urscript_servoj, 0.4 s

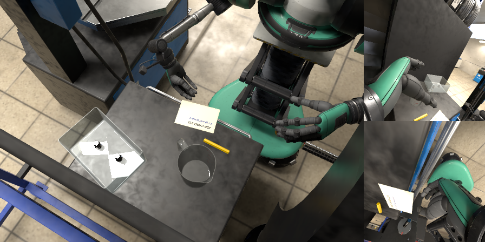R joints -18 18 28 115 73 -96 95, 327 -262 747, 26 96 -14, -6 -13 -99, 28, tips 15 25 125, 21 68 125, 4 68 126, -13 69 122, -28 71 109. L joints 16 36 3 143 -110 53 -131, 418 68 1097, 8 -92 -39, -93 7 -36, 96, tips 15 12 123, 21 -106 124, 4 -106 125, -13 -107 122, -28 -104 102. Torso joints 209. Camera 830 8 1826, -33 -21 -92, -48 88 -3
servoj([-0.3066, 0.3201, 0.4901, 2.0009, 1.2717, -1.6747, 1.6550]) # right
rq_move(182) # right
set_thumb([0.015, 0.025, 0.125]) # right
set_index([0.021, 0.068, 0.125]) # right
set_middle([0.004, 0.068, 0.126]) # right
set_ring([-0.013, 0.069, 0.122]) # right
set_little([-0.028, 0.071, 0.109]) # right
servoj([0.2849, 0.6221, 0.0493, 2.4952, -1.9113, 0.9277, -2.2816]) # left
rq_move(0) # left
set_thumb([0.015, 0.012, 0.123]) # left
set_index([0.021, -0.106, 0.124]) # left
set_middle([0.004, -0.106, 0.125]) # left
set_ring([-0.013, -0.107, 0.122]) # left
set_little([-0.028, -0.104, 0.102]) # left
set_torso([0.209])

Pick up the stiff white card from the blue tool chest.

servoj([-0.2587, 0.3321, 0.4554, 1.9753, 1.2544, -1.6680, 1.6770]) # right
rq_move(186) # right
set_thumb([0.015, 0.026, 0.125]) # right
set_middle([0.004, 0.067, 0.126]) # right
set_ring([-0.013, 0.068, 0.122]) # right
set_little([-0.028, 0.069, 0.109]) # right
